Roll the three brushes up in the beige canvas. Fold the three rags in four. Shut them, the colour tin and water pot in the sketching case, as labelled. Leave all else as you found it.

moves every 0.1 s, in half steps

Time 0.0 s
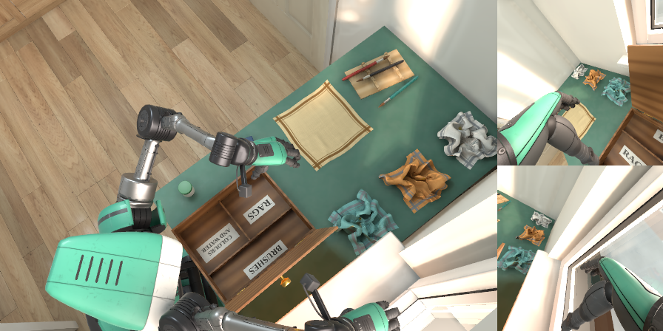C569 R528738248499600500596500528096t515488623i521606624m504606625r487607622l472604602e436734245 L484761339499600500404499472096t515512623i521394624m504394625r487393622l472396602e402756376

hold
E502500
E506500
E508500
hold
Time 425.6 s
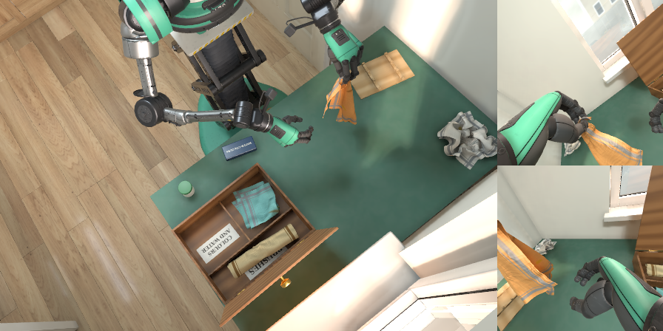C569 R505801389553568550560512421028t515525624i524568625m507569625r490540566l479539559e385790406 L533757404517595473448532579000t520455622i524441625m506446624r490457556l478458551e531779493

R503518503509496495500 L487490487
hold
R501498502
hold
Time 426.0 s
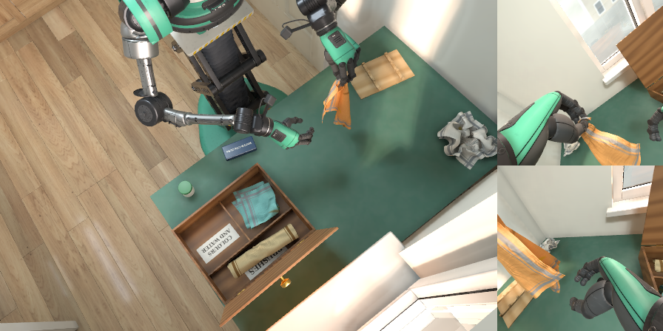C569 R505804390554564555562515423030t515524624i524569625m507569625r490540566l479539559e385791406 L531755402517595474447531579000t520455622i524441625m506446624r490457556l478458551e530778490

hold
hold
hold
hold
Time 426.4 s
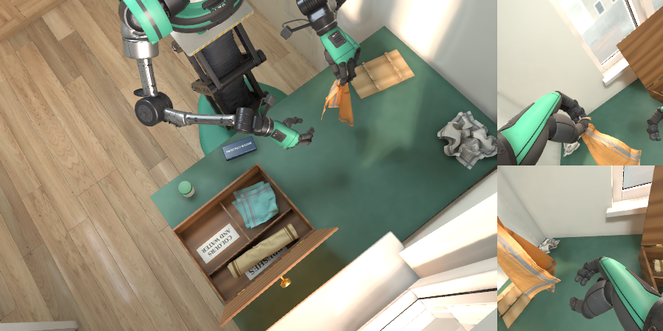C569 R505804390554564555562515423030t515524624i524569625m507569625r490540566l479539559e385791406 L531755402517595474447531579000t520455622i524441625m506446624r490457556l478458551e530778490

hold
hold
hold
hold
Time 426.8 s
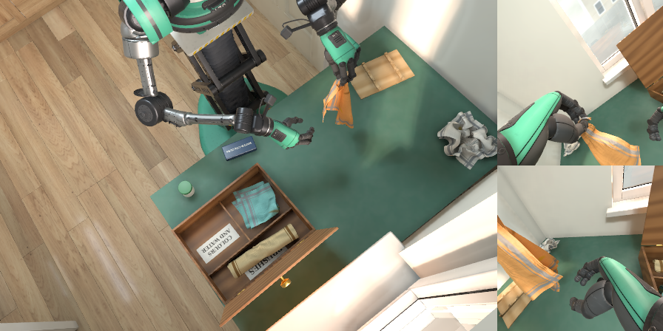C569 R505804390554564555562515423030t515524624i524569625m507569625r490540566l479539559e385791406 L531755402517595474447532579000t520455622i524441625m506446624r490457556l478458551e530778490

hold
hold
hold
hold
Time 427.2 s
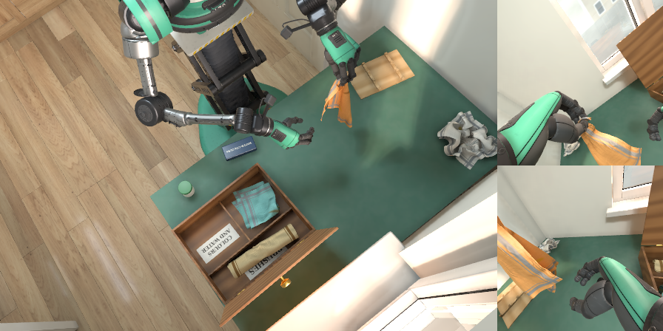C569 R505804390554564555562515423030t515524624i524569625m507569625r490540566l479539559e385791406 L531755402517595474447531579000t520455622i524441625m506446624r490457556l478458551e530778490

hold
hold
hold
hold
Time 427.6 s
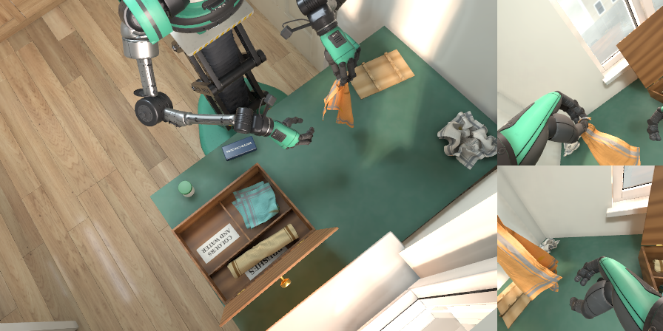C569 R505804390554564555562515423030t515524624i524569625m507569625r490540566l479539559e385791406 L531755402517595474447531579000t520455622i524441625m506446624r490457556l478458551e530778490

hold
hold
hold
hold
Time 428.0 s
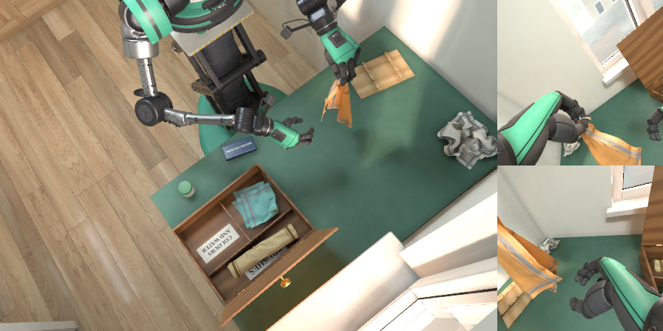C569 R505804390554564555562515423030t515524624i524569625m507569625r490540566l479539559e385791406 L531755402517595474447532579000t520455622i524441625m506446624r490457556l478458551e530778490

hold
hold
hold
hold
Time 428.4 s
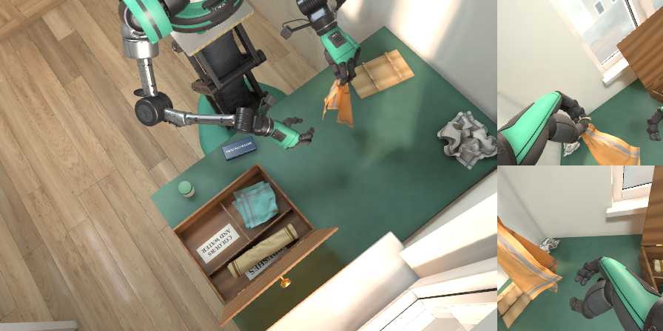C569 R505804390554564555562515423030t515524624i524569625m507569625r490540566l479539559e385791406 L531755402517595474447532579000t520455622i524441625m506446624r490457556l478458551e530778490

hold
hold
hold
hold
hold
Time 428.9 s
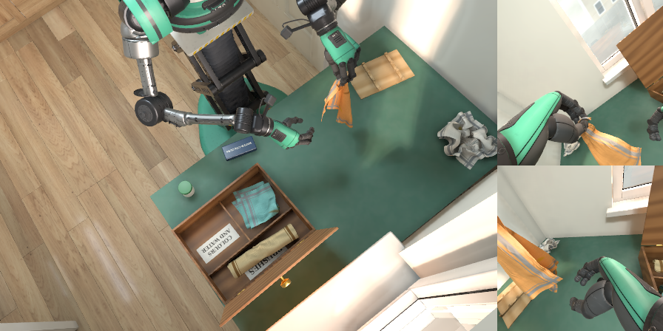C569 R505804390554564555562515423030t515524624i524569625m507569625r490540566l479539559e385791406 L531755402517595474447532579000t520455622i524441625m506446624r490457556l478458551e530778490

hold
hold
hold
hold
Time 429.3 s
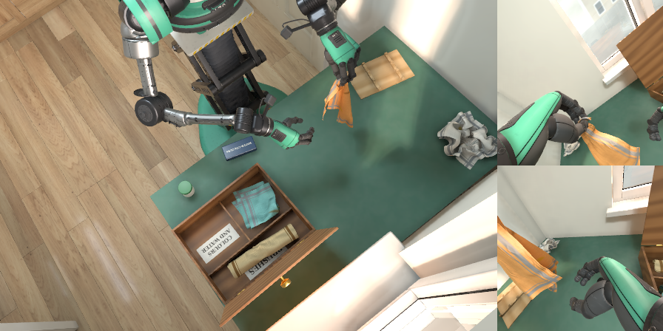C569 R505804390554564555562515423030t515524624i524569625m507569625r490540566l479539559e385791406 L531755402517595474447532579000t520455622i524441625m506446624r490457556l478458551e530778490

hold
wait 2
R509500492502486499500
R518498485504472499500
R525496479506464498500
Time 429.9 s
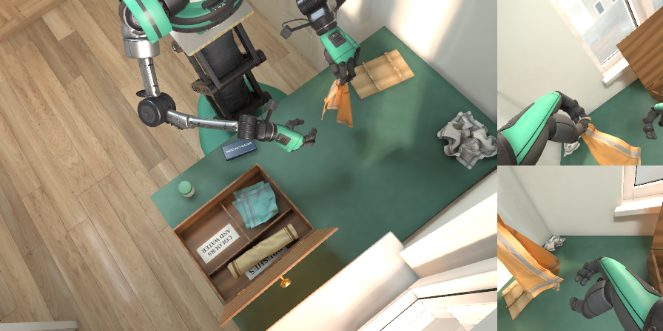C569 R507804388547562563571516432030t515524624i524569625m507569625r490540566l479539559e388789404 L530755402517595474447532579000t520455622i524441625m506446624r490457556l478458551e530778490

R527496480505464496500
R528498484505464496500
R528496487505466496500
R529498488505466496500
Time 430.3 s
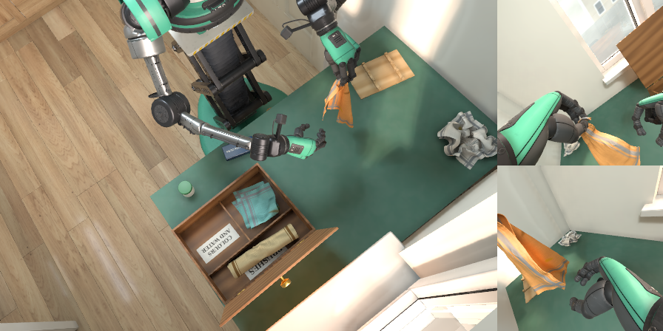C569 R513803385531558575587516452030t515524624i524569625m507569625r490540566l479539559e402784401 L531755402517595474447532579000t520455622i524441625m506446624r490457556l478458551e530778490

R531498490503466495500
R532500494502464496500
R530500498503468497500
R520500515502480499500
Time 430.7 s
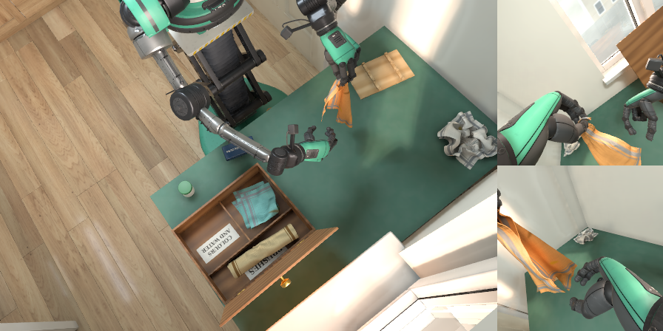C569 R519803385514555582596514475030t515524624i524569625m507569625r490540566l479539559e420773401 L531755402517595474447532579000t520455622i524441625m506446624r490457556l478458551e530778490

R509502526
R501502533
R500500531500500500500
R502500530
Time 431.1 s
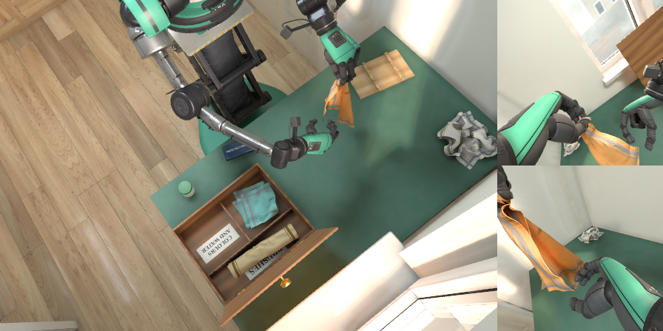C569 R519803392512555582596514476030t515524624i524569625m507569625r490540566l479539559e420775402 L530755402517595474447532579000t520455622i524441625m506446624r490457556l478458551e530778490

R503502529
R505500527
R502500524
R500498516
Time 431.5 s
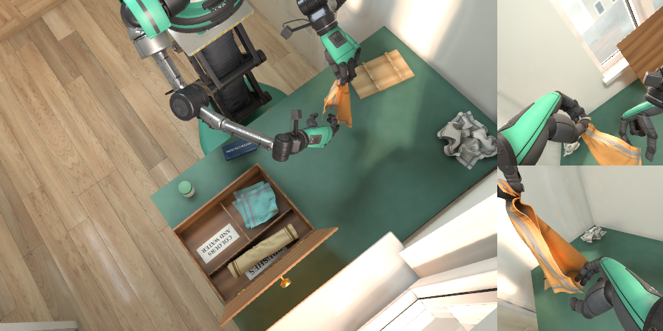C569 R520803396513555582596514476030t515524624i524569625m507569625r490540566l479539559e418778403 L531755402517595474447531579000t520455622i524441625m506446624r490457556l478458551e530778490

hold
hold
hold
hold
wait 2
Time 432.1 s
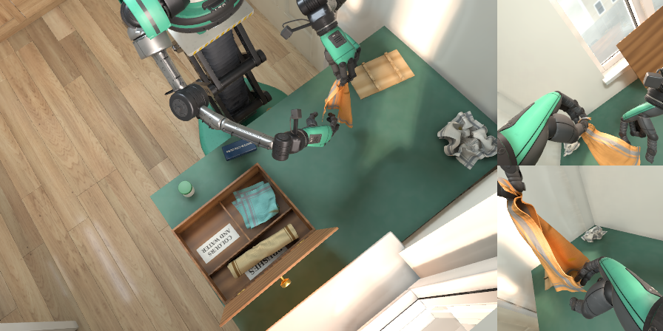C569 R520803397512555582596514476030t515524624i524569625m507569625r490540566l479539559e418779404 L531755402517595474447531579000t520455622i524441625m506446624r490457556l478458551e530778490

hold
hold
hold
hold
hold
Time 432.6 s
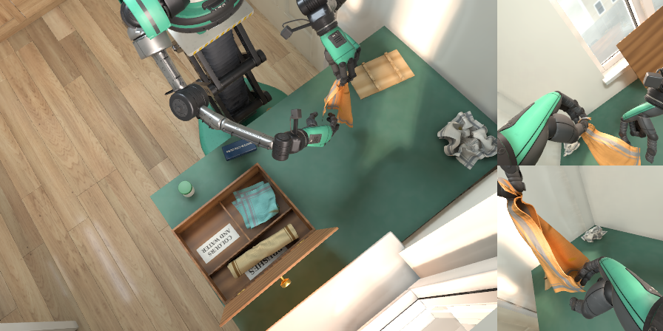C569 R520803397512555582596514476030t515524624i524569625m507569625r490540566l479539559e418779404 L531755402517595474447531579000t520455622i524441625m506446624r490457556l478458551e530778490

hold
hold
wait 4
R503498503t500504500i500498500m500497500
R502498506i500499500m500499500
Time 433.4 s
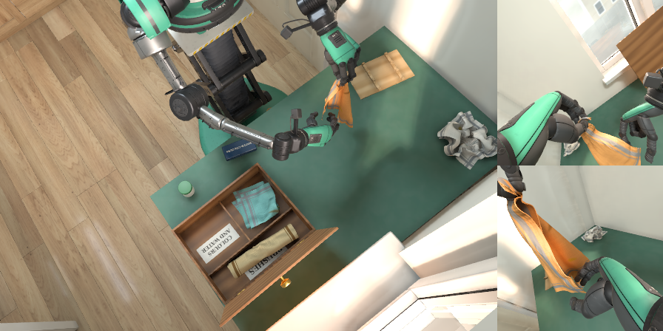C569 R520803397512555582596514476027t515526624i524568625m507568625r490540566l479539559e418779404 L531755402517595474447531579000t520455622i524441625m506446624r490457556l478458551e530778490

Rt501510498i499496499m500496499r500500498l500500499
Rt500504500i500496500m500496500r500499500l501500500
R500498500m500495500r500500501
Ri500497501r500500501l500500501
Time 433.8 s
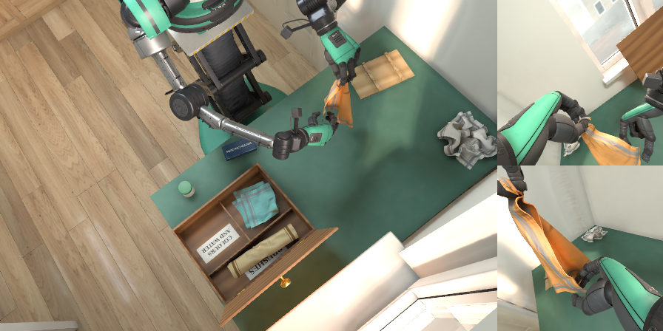C569 R520803398512555582596514476018t515531624i524565625m507564625r490540566l479539559e418779404 L531755402517595474447532579000t520455622i524441625m506446624r490457556l478458551e530778490

Rt500503499i500499500m500498499
Rt501511497i499495499m499495498r500500497l500500498
Rt500501500i500498500m500499500r500501500l501500500
Rt500504499i500497499m500498500r500500499l500500499
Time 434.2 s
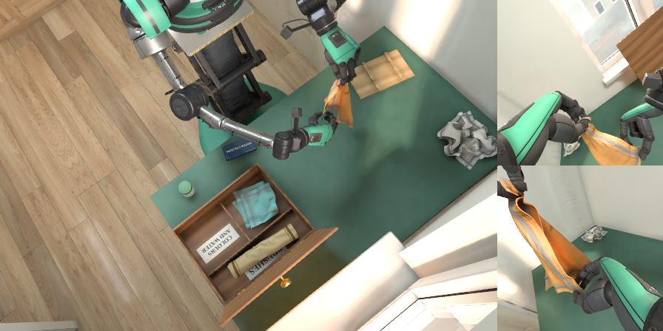C569 R520803398512555582596514476009t516536623i523561625m506560624r490540565l479539559e418779404 L531755402517595474447531579000t520455622i524441625m506446624r490457556l478458551e530778490

Rt499496502i501500501m500501502r500500501l500500501
Rt500501500i500499500m500499500
Rt501508498i499495499m500496499r500500498l500500498
Rt500502500i500496500m500497500r500500501l500500501
Rt500501500i500499500m500499500r500500501l501500500
Rt499496502m500500501l501500502
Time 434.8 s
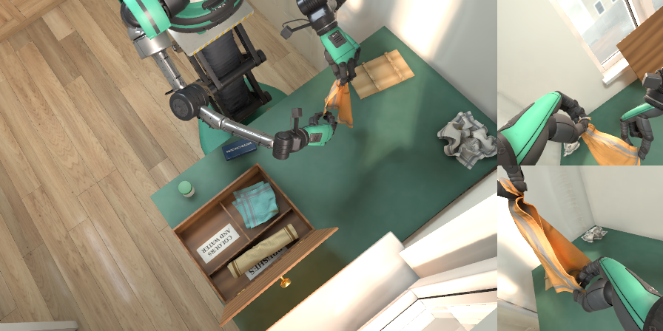C569 R520803398512555582596514476004t516538623i524557625m506558625r490540566l479539559e418779404 L531755402517595474447531579000t520455622i524441625m506446624r490457556l478458551e530778490

Rt500501500i500499500m500498500l501500500
Rt501508497i499495498m500496498r500500497l500500498
Rt500503500i500496500m500496500r499500500l499500500
Ri500497501m500496501r500500501l500500501
hold
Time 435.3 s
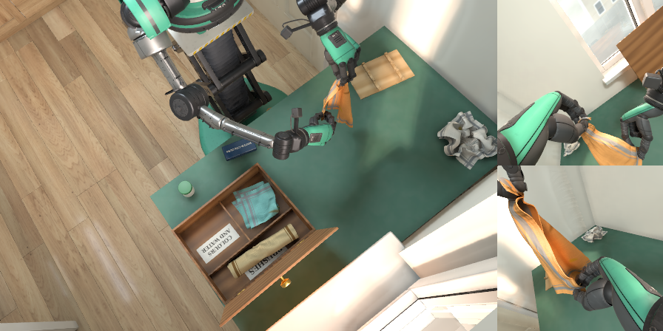C569 R520803398512555582596514476000t516541623i523555625m506554624r490540565l478539559e418779404 L531755402517595474447531579000t520455622i524441625m506446624r490457556l478458551e530778490

Rt499502501i500495500m500495500
Rt500503500i500494499m500494499
Rt500505500i500494499
Rt500506500i500495499
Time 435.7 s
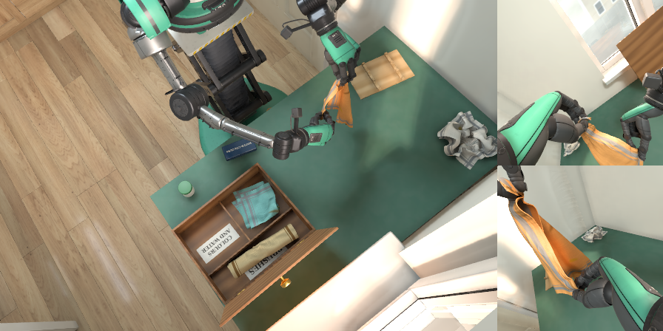C569 R520803398512555582596514476000t515539625i524551626m507551626r490540566l479539560e418779404 L531755402517595474447532579000t520455622i524441625m506446624r490457556l478458551e530778490

Rt500511497i498495498m499495497r500500499l500500499
Rt501519493i497491497m499490495r500500497l500500497
Rt502527490i495487495m498486493l501500497
Rr500500497
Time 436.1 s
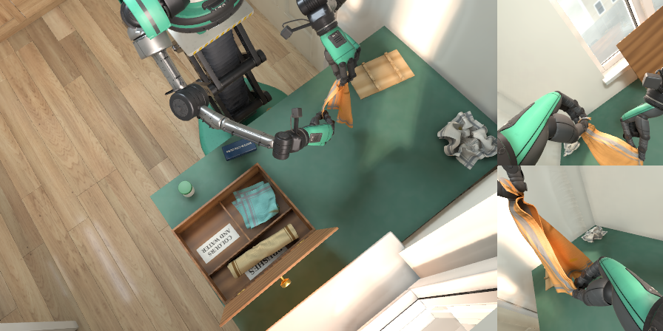C569 R520803398512555582596514476000t515540626i524550626m508550626r490540564l479539558e418779404 L531755402517595474447531579000t520455622i524441625m506446624r490457556l478458551e530778490

Rr500500497l501501497
Rr500500497
Ri498486494r500500497
Rr500500497l500500498
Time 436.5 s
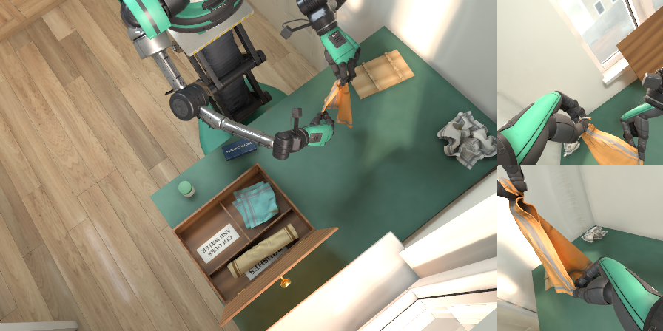C569 R520803398512555582596514476000t515541626i522551626m508550627r490540561l479540555e418779404 L531755402517595474447532579000t520455622i524441625m506446624r490457556l478458551e530778490

Rl500500498
Rt502526490r500501497l500500498
Rl500501498
Ri496488495
Rr499501499
Rl500501499
Rt502527490r499501499
Rr500501499
Rr500502499
hold
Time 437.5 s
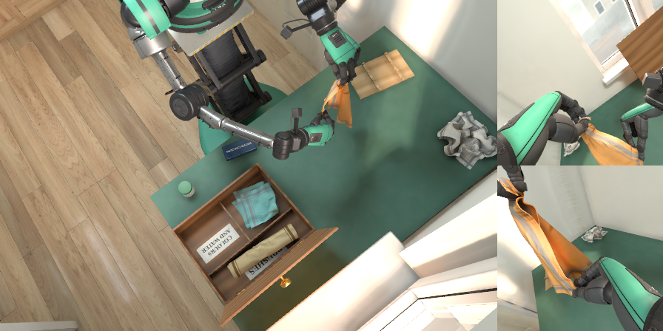C569 R520803398512555582596514476000t516541626i525550626m508550627r490543556l478542551e418779404 L531755402517595474447532579000t520455622i524441625m506446624r490457556l478458551e530778490

hold
R497494497496504501500 L508504506
R496486495490508501500 L517508514500502500500
R495480494486512502500 L524512519499504498500
